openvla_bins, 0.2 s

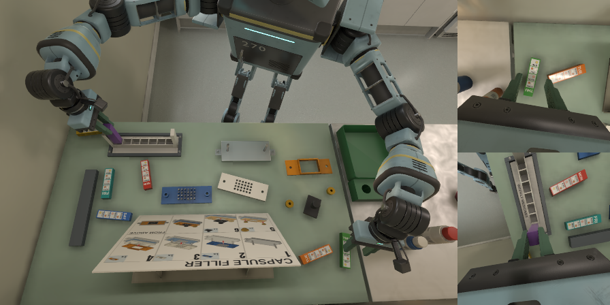R -382 -79 748, 20 40 90, 2 91 -41, 19. L 371 281 685, -11 67 74, -98 -19 3, 46. Base. Camera 799, 6 -41 -91

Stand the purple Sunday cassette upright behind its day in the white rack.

128 129 131 128 128 128 33 128 128 128 128 128 128 107 128 128 128
